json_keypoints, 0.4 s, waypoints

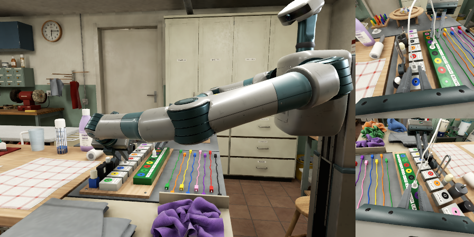R 652 -88 80, 31 70 -64, 92 -40 0, 22. L 765 88 80, 2 -76 -65, -100 -3 0, 22. Base. Camera 405 964 387, 14 -98 -16, -99 -15 0
{"right": {"points": [615.4, -172.7, 157.1, 633.1, -80.0, 80.1, 671.4, -96.8, 80.0]}, "left": {"points": [763.2, 179.9, 157.2, 744.4, 87.8, 79.7, 786.2, 88.9, 79.6]}, "base": [0.0, 0.0, 0.000]}

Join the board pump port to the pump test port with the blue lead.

{"right": {"points": [579.2, -199.9, 214.5, 574.1, -144.2, 106.3, 614.1, -156.3, 106.3]}, "left": {"points": [683.5, 212.5, 213.9, 663.6, 160.5, 105.6, 705.4, 161.4, 105.6]}}
